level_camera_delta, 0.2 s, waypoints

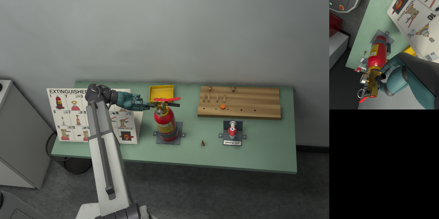R -282 1289 873, 99 0 -14, 5 95 30, 25, tips 14 27 122, 23 68 123, 6 68 122, -9 31 78, -18 32 70. Base. Camera 1557, -13 83 54, 99 15 0

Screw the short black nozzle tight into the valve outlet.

R500500501501502500493t501505500i500496500m500496500r500500499l500501500 B500500500
